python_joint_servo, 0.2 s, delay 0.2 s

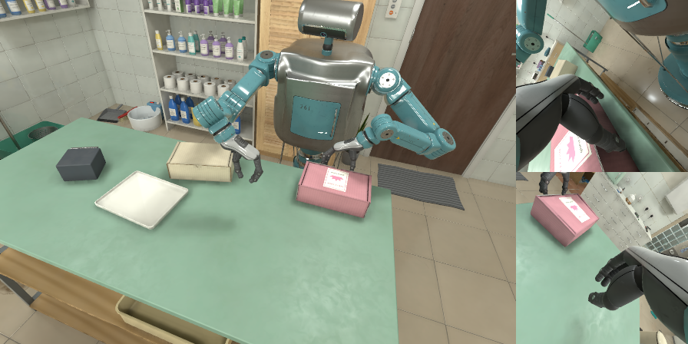R joints 83 12 -27 54 70 -98 -64, 643 -124 934, 8 4 -100, 0 100 4, 24, tips 15 28 125, 21 66 125, 4 67 126. L joints 39 53 -34 139 79 -77 -35, 357 145 837, 17 -2 -99, 11 99 0, 85, tips 15 3 125, 21 -97 126, 4 -97 125. Torso joints 201. Base. Camera 1238 104 1465, -74 -24 -63, -33 94 3
right.servo_j([1.453, 0.207, -0.474, 0.941, 1.224, -1.719, -1.119])
right.gripper.move(0.024)
right.move_thumb(0.015, 0.028, 0.125)
right.move_index(0.021, 0.066, 0.125)
right.move_middle(0.004, 0.067, 0.126)
left.servo_j([0.688, 0.924, -0.587, 2.425, 1.377, -1.345, -0.618])
left.gripper.move(0.085)
left.move_thumb(0.015, 0.003, 0.125)
left.move_index(0.021, -0.097, 0.126)
left.move_middle(0.004, -0.097, 0.125)
torso.move(0.201)
base.move(0.000, 0.000, 0.000)

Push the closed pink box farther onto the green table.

right.servo_j([1.439, 0.213, -0.425, 1.052, 1.199, -1.764, -1.066])
right.move_middle(0.004, 0.066, 0.126)
left.servo_j([0.741, 0.963, -0.607, 2.470, 1.397, -1.320, -0.576])
left.move_thumb(0.015, 0.002, 0.125)
left.move_index(0.021, -0.096, 0.126)
torso.move(0.180)
